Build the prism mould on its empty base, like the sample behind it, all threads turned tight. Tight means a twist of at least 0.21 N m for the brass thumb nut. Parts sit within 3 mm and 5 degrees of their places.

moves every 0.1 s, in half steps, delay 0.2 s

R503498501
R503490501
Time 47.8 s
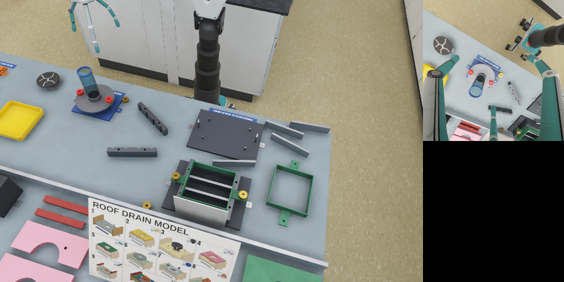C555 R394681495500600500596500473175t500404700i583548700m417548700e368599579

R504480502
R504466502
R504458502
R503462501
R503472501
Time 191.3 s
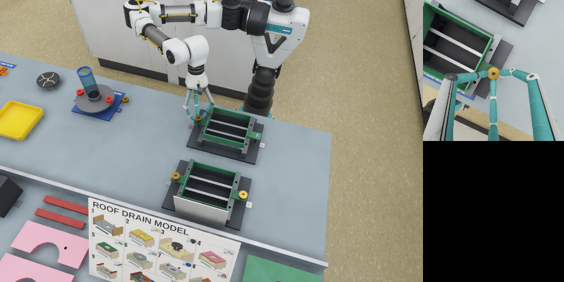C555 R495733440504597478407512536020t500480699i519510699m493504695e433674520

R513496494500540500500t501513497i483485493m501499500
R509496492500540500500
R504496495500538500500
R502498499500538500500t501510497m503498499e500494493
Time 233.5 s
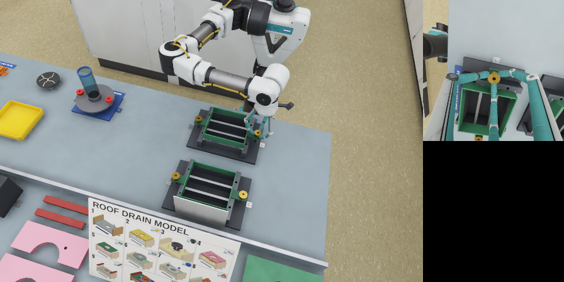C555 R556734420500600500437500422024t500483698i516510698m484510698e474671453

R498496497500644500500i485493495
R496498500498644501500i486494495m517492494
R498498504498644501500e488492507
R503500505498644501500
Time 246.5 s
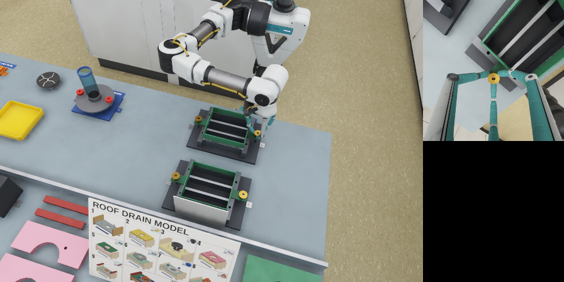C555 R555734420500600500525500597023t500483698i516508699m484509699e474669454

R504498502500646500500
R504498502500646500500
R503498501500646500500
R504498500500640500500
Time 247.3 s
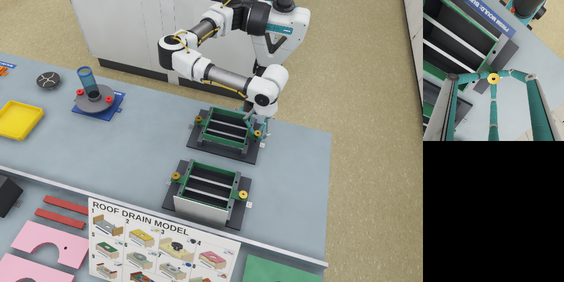C555 R555734420500600500598500479022t500483698i516508699m484509699e474666454

hold
R503496501500498500500t500512496i480494493m519489493
R503496501500488500500t500504499i493498498m506496498
R504494500500448500500t500499500i501500500m499500500
R504494500498404501500t500499500i501501500m499501500
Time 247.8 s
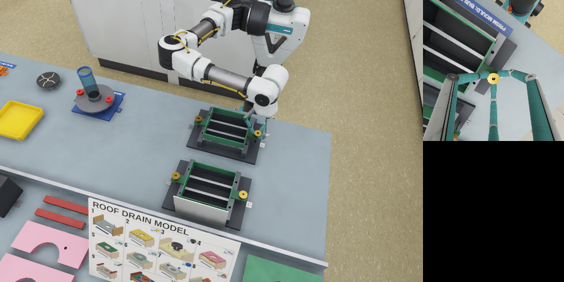C555 R555734420500600500597500476023t500483698i516508699m484509699e474666454

R503492501498370501500t500499500i502501500m499502500
R503492501500358500500t500499500i502501500m499502500
R503494501500354500500t500497500i503501500m497502500
R503496501500354500500e500504500
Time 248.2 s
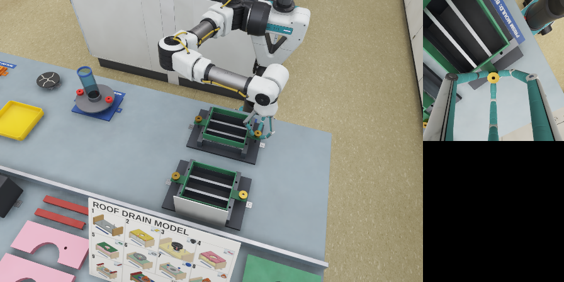C555 R555734420500600500594500534028t500480699i518510699m482510699e474667454

R501498502498354501500
R502498503498354501500t500499500i501501500m499501500
R502498503500354500500t500498500i501502500m499501500
R501498502500354500500i501502500
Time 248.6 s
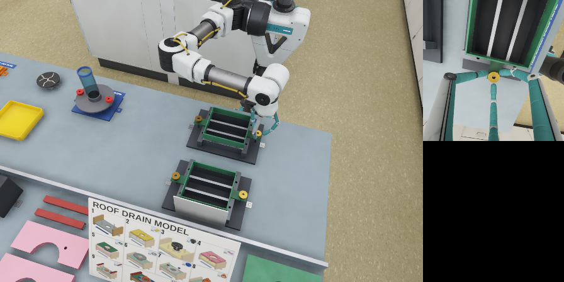C555 R555733420500600500543500590034t500477699i520511699m480512699e474668454

R503498501500354500500i501501500m499500500
R503498501500352500500
R503498501500352500500
R503498501498354501500
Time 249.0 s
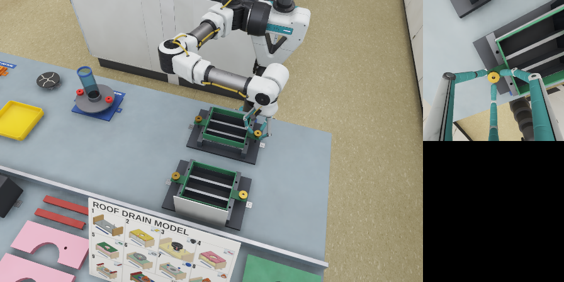C555 R555733420500600500447500585037t500475699i522512699m479513699e474670454

R501498502498354501500
R502498503500354500500
R502498503500354500500e497504502
R503498501500354500500
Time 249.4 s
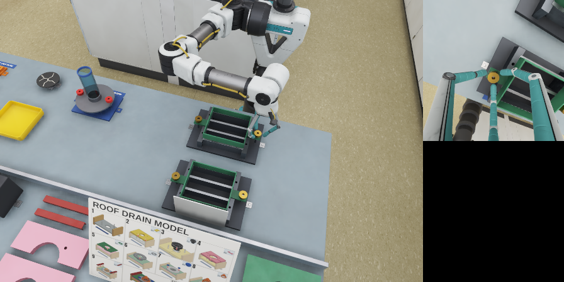C555 R555733420500600500401500511037t500475699i522512699m478513699e474672453

R503498501500354500500
R503498501500352500500
R503498501500352500500
R503498501500354500500t500502500i499499500m501499500
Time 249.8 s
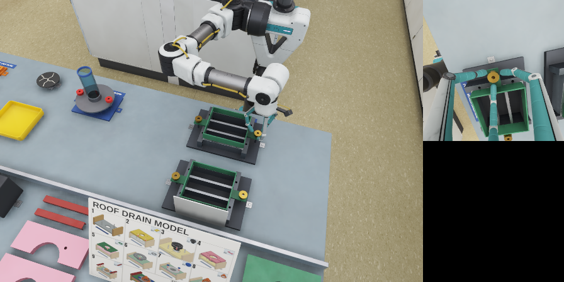C555 R555733420500600500429500430037t500475699i522512699m478513699e474673453

R504500502500354500500t500503500i494497499m506497499
R504504502500354500500t500501500i498499500m502499500
R501504502500354500500t500504500i496498500m504498500e497504502
R501504502500370500500i497498501m503498501
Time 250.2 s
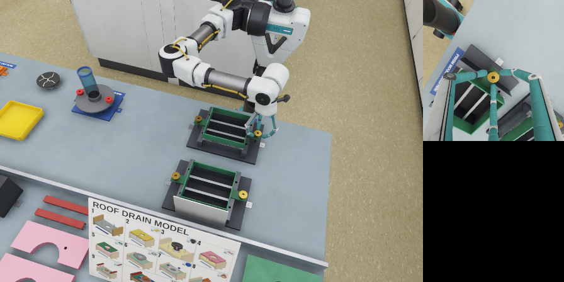C555 R555733420500600500511500401031t500477699i519511699m481511699e474674453

R501500502498452501500
R503500501498548501500t500499500i499499500m501499500
R503500501501616502500t500507498i491495496m509495496
R503500501500640500500t500514495i481490492m518489492
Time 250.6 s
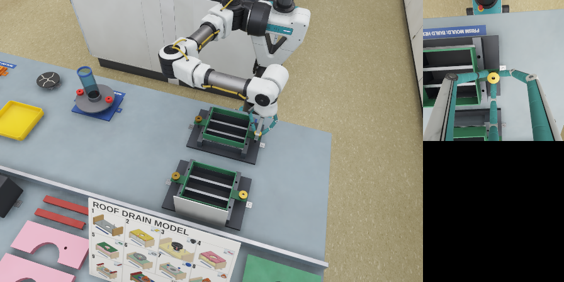C555 R555734420500600500566500425027t500480699i517510700m483510700e474674453

R502498503500646500500t500519494i476487490m523485490
R502498503500646500500t500512496i485492494m514489494
R504498502500646500500t500511497
R504498502500646500500i485491495m513488494e495494503
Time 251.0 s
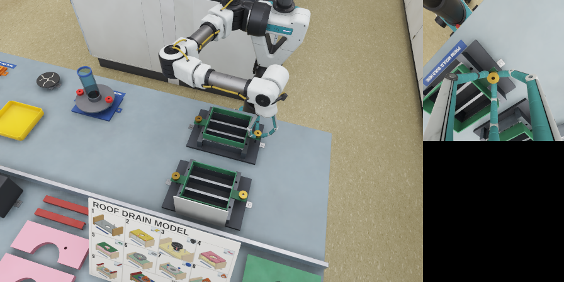C555 R555734420500600500485500401022t500482698i515509699m486511699e474674453

R504496502500646500500
R504498502500648500500
R503498501500648500500t500513496i483489493m516486493
R503498501500648500500t500515495i480488492m518485492
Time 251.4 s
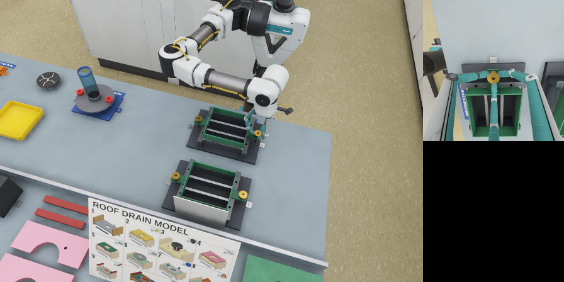C555 R555734420500600500420500440023t500482698i515509699m486510699e474673453

R503498501498646501500t500517495i478487491m520483491
R503498501498646501500e499488503
R503498501500646500500i479487491
R503498501500646500500t500517494
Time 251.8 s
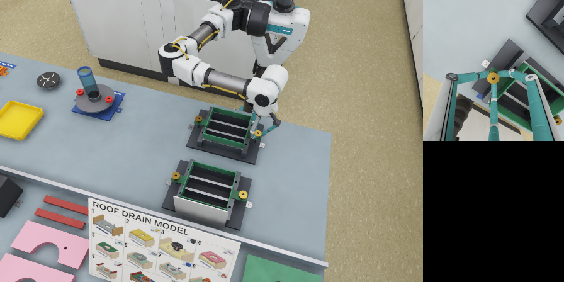C555 R555734420500600500403500526022t500482698i515509699m486510699e474673453

R503498501500648500500
R504498500500648500500
R504498500500648500500
R503498501500646500500
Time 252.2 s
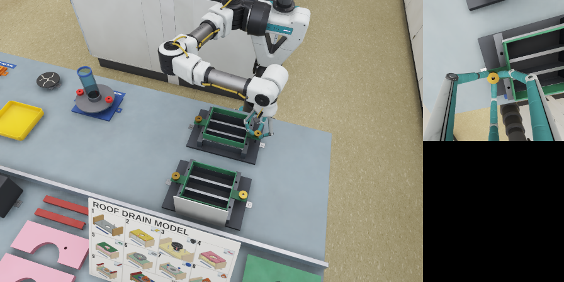C555 R555734420500600500460500591022t500482698i514509699m486510699e474671454

R503498501500646500500
R503498501501646502500e495488503
R502498499501648502500
R502498499501648502500t500514495i483488493m517485492
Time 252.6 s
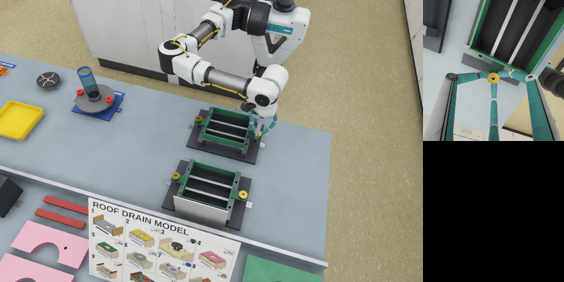C555 R555735420500600500546500589022t500482698i515509699m486510699e474670454

R501498502498646501500t500512496i486489494m514486493
R501498502498638501500t500514496i483488493m516485493
R501498502500596500500t500516495i480487492m519484491
R501498502500550500500t500517494i479487491m520483490
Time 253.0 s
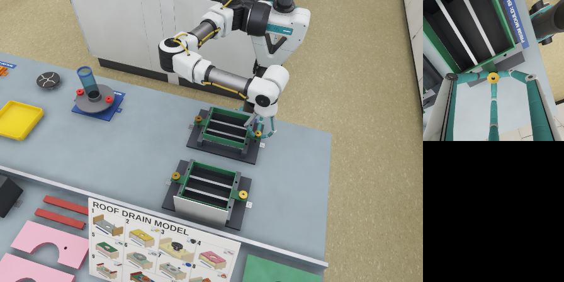C555 R556735420500600500598500519023t500481698i515509699m486510699e474668454

hold
Rt500512497i487491495m512488495
hold
Rt500509498i490493496m510490496
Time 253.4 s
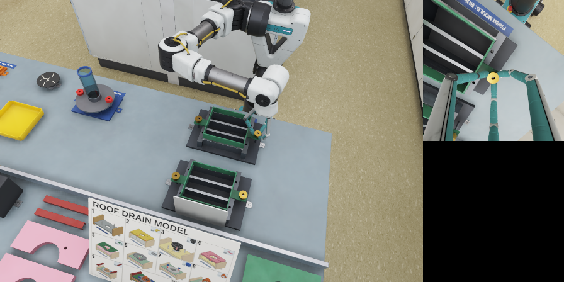C555 R556735420500600500597500476022t500481698i515509699m486509699e474667454

R501498502500498500500t500503499i496498499m504497499
R501498502500490500500t500500499i501500500m500500499
R501496502500452500500t500499500i501500500m499500500
R501494502500408500500t500498500i501500500m499500500
R501492502500378500500t500498500i502500500m499501500
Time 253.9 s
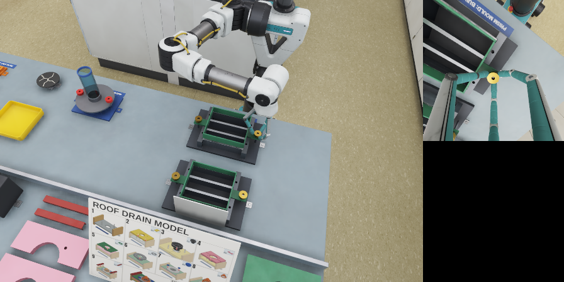C555 R555735420500600500598500480026t500480698i516510699m484511699e474667454

R503492501500366500500t500497500i502500500m498502500
R503494501500362500500t500499500e500504500
R504498502500360500500t500501500
R504498502498360501500t500500501i502502500m498501500
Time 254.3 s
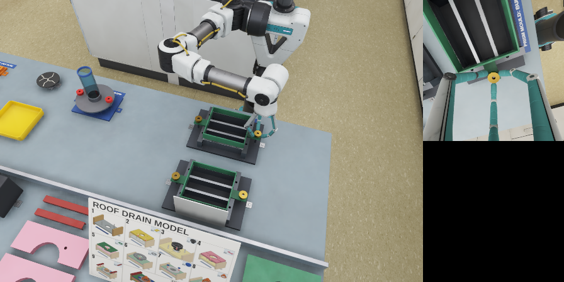C555 R555734420500600500587500550031t500477698i518510699m482512699e473669454

R504498502498360501500t500499501i502502500
R503498501498360501500t500497501i502502500m498500500
R503498501500360500500m498500500
R503498501500360500500i501500500
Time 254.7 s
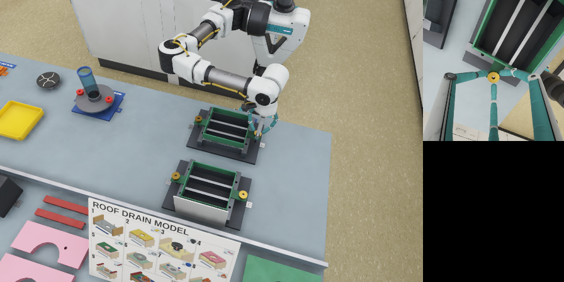C555 R555733420500600500519500598034t500477699i521512699m480513699e474670454

R503498501500360500500t500499500
R501498502500360500500
R502498503500360500500e497502502
R502498503500360500500
